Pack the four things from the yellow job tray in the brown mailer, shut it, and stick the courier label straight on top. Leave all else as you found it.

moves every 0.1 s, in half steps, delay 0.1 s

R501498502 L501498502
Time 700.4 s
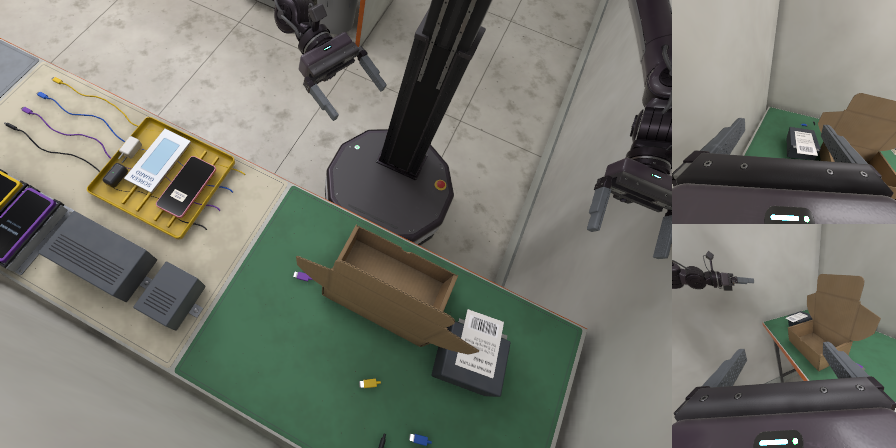C568 R520666382560523423421500439110e451600487 L627656307464520409407490535110e651629445

B504497499
B514488497
B525479495
L488500497 B530474494
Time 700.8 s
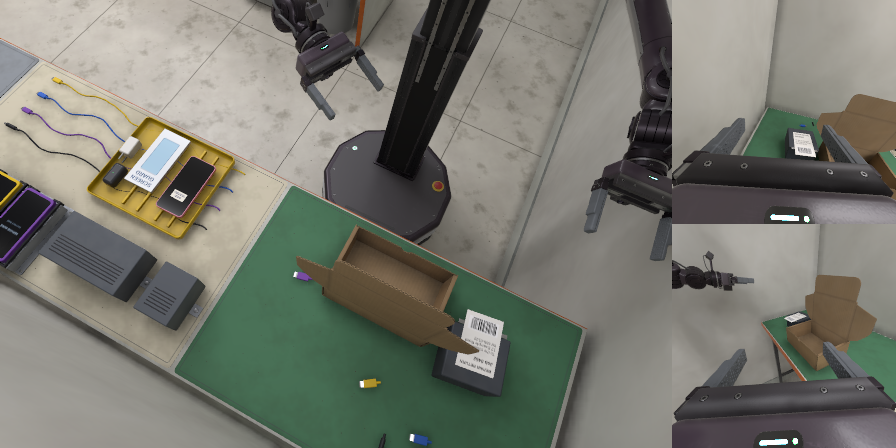C568 R517665381559523423421500439110e449600487 L624656306463520409407489535110e649629443

B528476494
R494502499 B518485496
hold
hold
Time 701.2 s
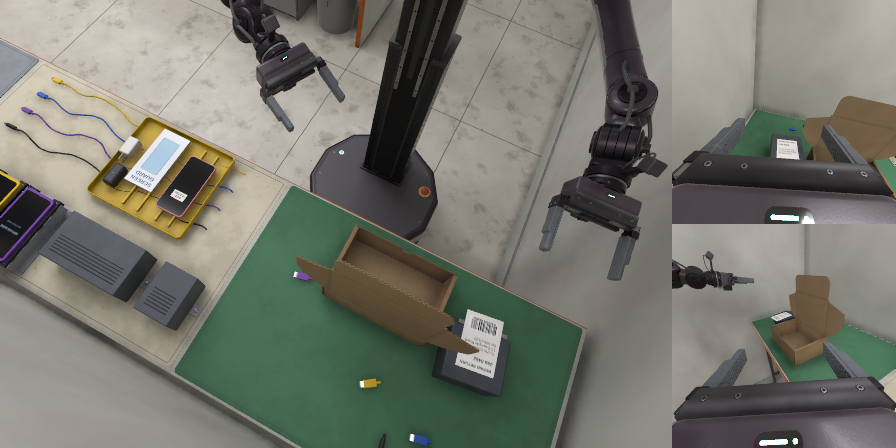C568 R498667374558523422420501440110e435600483 L604656298462521410407490537110e635629436

hold
hold
hold
hold
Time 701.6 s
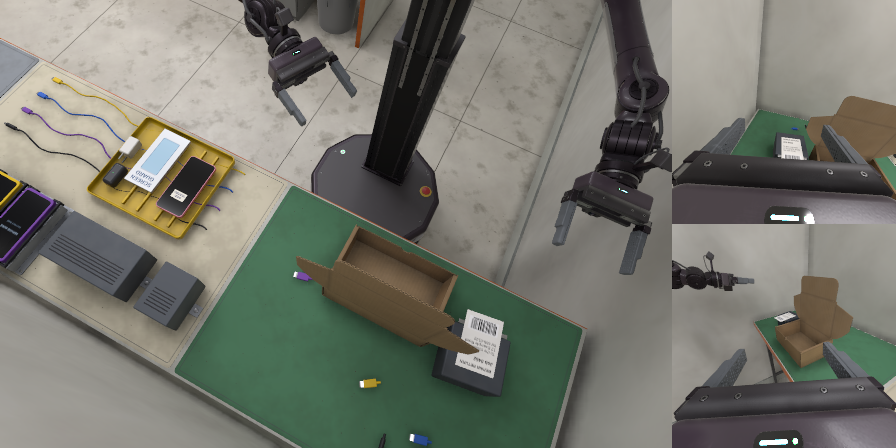C568 R505665377558523422420500440110e436600483 L611656300462520410408489537110e635629437

hold
hold
hold
hold
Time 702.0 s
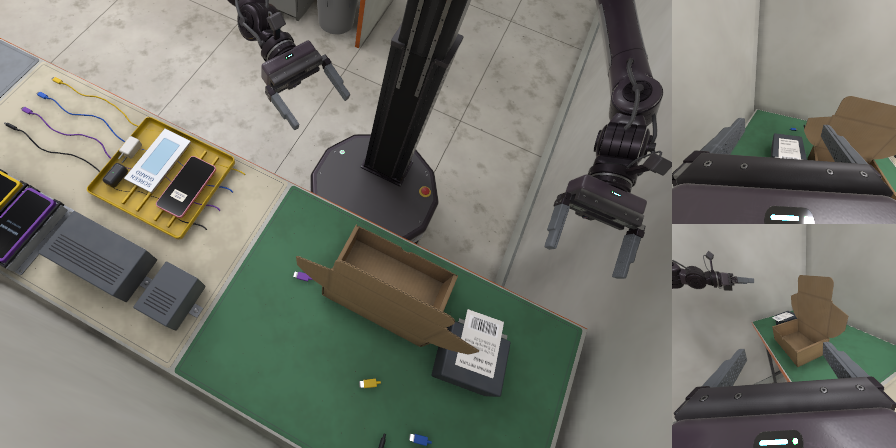C568 R502666376558523422420501440110e436600483 L608656299462521410408490537110e635629436

R485506493510506500470 L485494493505504496460
R459518480523514501500 L462490481510512490460
R432528470536524501500 L435482468517520483460
R409534467544532503500 L415476458524524478460
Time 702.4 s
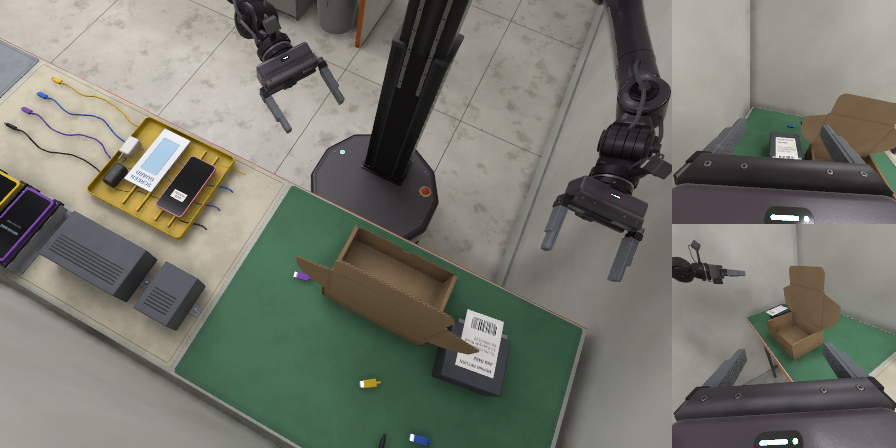C568 R496669373552532421416507447110e435599482 L603654297458527414409492542099e638630433

R389530469548540505500 L402470452527530476473
R375522477547548508500 L402468452529534472500e561486318
R370508487541552510500 L416468452526538471500
R366496498534554510500 L437468454520544476500
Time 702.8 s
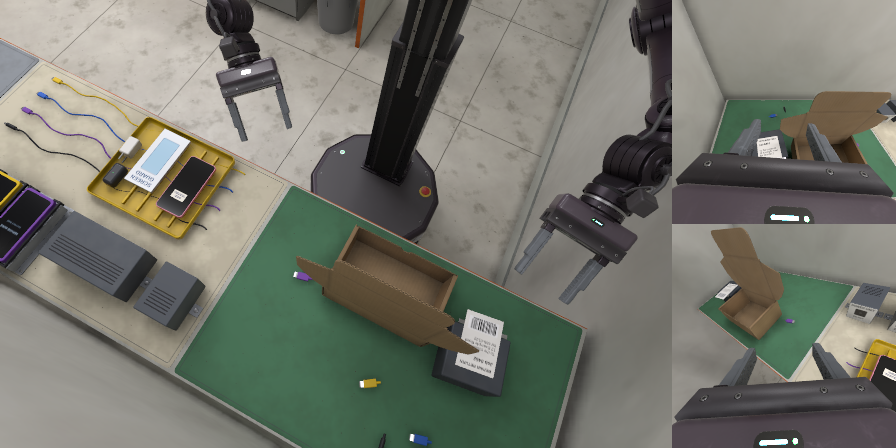C568 R471675367525561425403517481080e433594481 L581648286447552433421499561065e651629403

R367484510528556512500 L470472458514552482500
R371476516522554514500 L497474465511556487500
R391472519514548512500 L515478472505554494500
R408470522508540511500 L522482476502550496500
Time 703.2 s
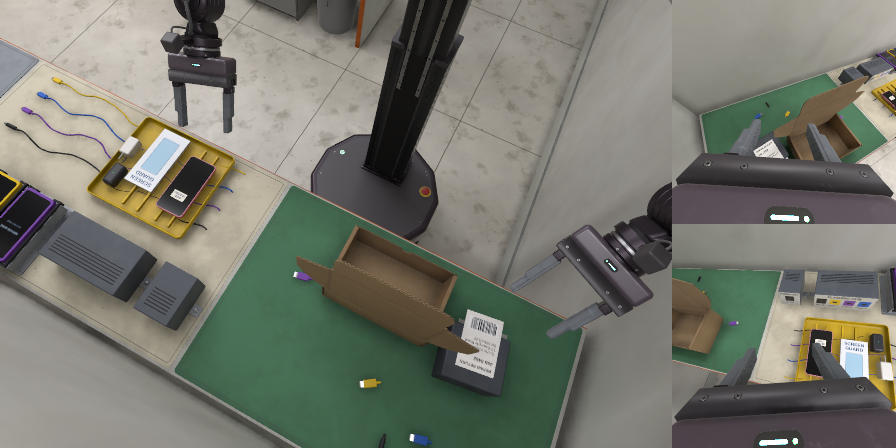C568 R442671368490576435403508524080e431585481 L576643276435566462450500587065e657613368

R428476520507532510500 L523486481502542499500e488438435
R446482514506524508500 L520486483500534500500e483450446
R467490509504514505500 L513492491500520500500e483474463
L504494499500508500500e490490483
